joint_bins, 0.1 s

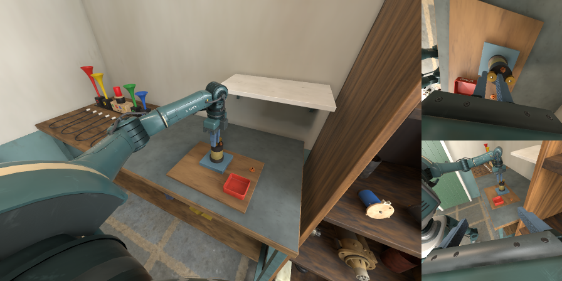R joints 32 56 4 114 -58 87 -39, 384 -226 356, 13 89 -43, 99 -11 7, 110. L joints 69 43 -58 75 -110 103 121, 550 325 143, -1 1 -100, 99 10 0, 20. Torso joints 445. Base. Head 34 36. Camera 103 49 535, 67 45 -59, 55 -83 0

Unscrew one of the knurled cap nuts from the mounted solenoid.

128 128 128 128 128 128 128 255 128 128 128 128 128 128 128 0 128 128 128 128 128 128
